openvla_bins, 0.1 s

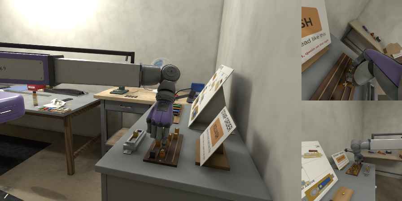R 42 137 597, -4 97 24, -26 23 -94, 2, tips 15 34 122, 15 65 123, 7 37 87, -8 31 78, -18 32 71. Base. Camera 1260, 4 -97 -24

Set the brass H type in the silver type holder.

128 128 128 128 128 128 0 129 134 126 129 123 127 128 127 126 128 127 125 128 127 126 128 128 128
